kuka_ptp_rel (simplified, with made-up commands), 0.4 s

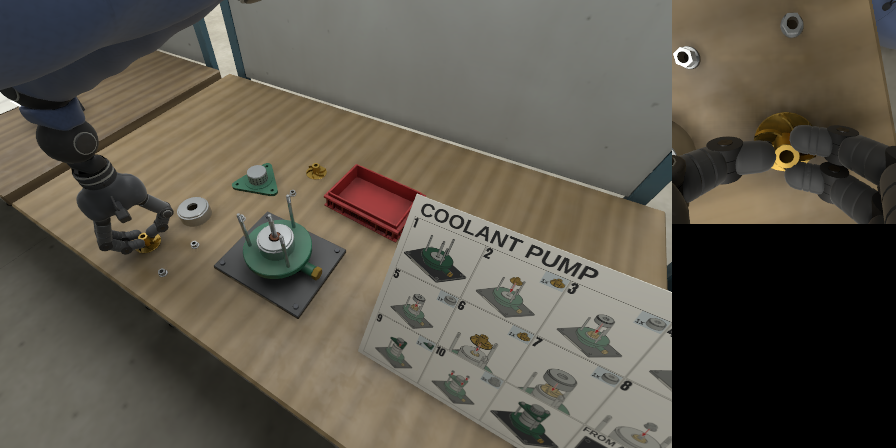R joints 19 96 -46 125 -64 -10 33, 418 -606 22, 1 0 -100, 7 100 0, 8, tips 0 -18 159, 15 14 160, -15 12 160. Torso joints 744. Base. Camera -193 -654 590, 49 -40 -77, -65 -76 -2

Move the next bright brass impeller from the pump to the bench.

PTP_REL {A1 -0.28, A2 -0.45, A3 -0.28, A4 -0.43, A5 0.35, A6 -0.45, A7 -0.32}
GRIP(0.0)
